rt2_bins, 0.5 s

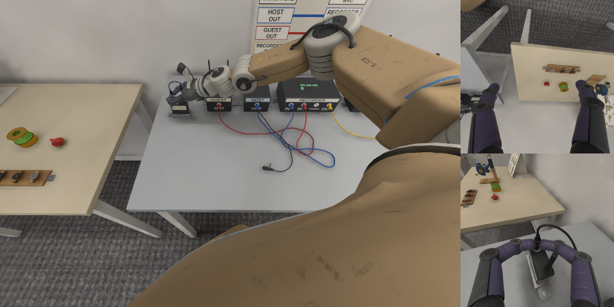R 640 -104 99, 68 57 -46, 64 -77 1, 5, tips 0 -11 131, 0 10 131. L 411 421 199, 47 -17 -87, 35 94 0, 126, tips 0 75 146, 0 -74 147. Base. Head -29 57. Camera 82 -33 523, 47 -27 -84, -49 -87 0

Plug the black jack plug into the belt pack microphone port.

0 128 128 127 128 128 128 214 128 107 139 128 157 144 127 128 128 128 128 128 0 128 128 128 128 128 128 128 128 128 128 128
